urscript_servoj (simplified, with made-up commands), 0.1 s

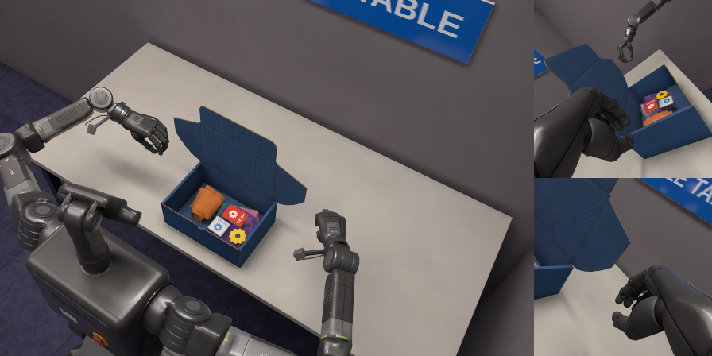R joints 54 80 -52 107 103 -32 -19, 505 -318 994, 31 27 -91, 77 50 41, 13, tips 15 35 123, 21 61 125, 4 64 125, -13 62 122, -28 64 110. L joints 65 67 -56 94 135 -66 -67, 455 240 1012, 8 -43 -90, -14 89 -44, 13, tips 15 -34 124, 21 -62 125, 4 -61 125, -12 -61 122, -28 -63 109. Torso joints 282. Base. Camera -263 -566 2297, 52 29 -81, 54 -84 4
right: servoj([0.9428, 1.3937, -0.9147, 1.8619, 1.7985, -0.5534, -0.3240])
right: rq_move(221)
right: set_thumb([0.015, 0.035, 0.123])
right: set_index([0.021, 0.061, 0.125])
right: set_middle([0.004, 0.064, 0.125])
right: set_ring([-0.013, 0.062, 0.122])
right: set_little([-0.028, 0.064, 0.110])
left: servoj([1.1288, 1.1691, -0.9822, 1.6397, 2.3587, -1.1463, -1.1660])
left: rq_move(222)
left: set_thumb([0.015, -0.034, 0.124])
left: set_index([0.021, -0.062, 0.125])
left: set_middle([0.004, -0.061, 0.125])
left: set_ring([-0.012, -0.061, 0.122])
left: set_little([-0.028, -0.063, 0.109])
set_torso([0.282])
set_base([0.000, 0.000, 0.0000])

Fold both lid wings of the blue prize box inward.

right: servoj([0.8534, 1.3804, -0.8354, 1.7882, 2.1435, -0.5696, -0.7508])
right: rq_move(227)
right: set_thumb([0.015, 0.033, 0.125])
right: set_index([0.021, 0.058, 0.126])
right: set_middle([0.004, 0.059, 0.125])
right: set_ring([-0.013, 0.060, 0.122])
right: set_little([-0.028, 0.061, 0.110])
left: servoj([1.0845, 1.1789, -0.9410, 1.5567, 2.4377, -1.1747, -1.2518])
left: rq_move(233)
left: set_thumb([0.015, -0.036, 0.125])
left: set_index([0.021, -0.058, 0.125])
left: set_middle([0.004, -0.059, 0.126])
left: set_ring([-0.012, -0.058, 0.122])
left: set_little([-0.028, -0.061, 0.109])
set_base([0.000, 0.000, 0.0002])
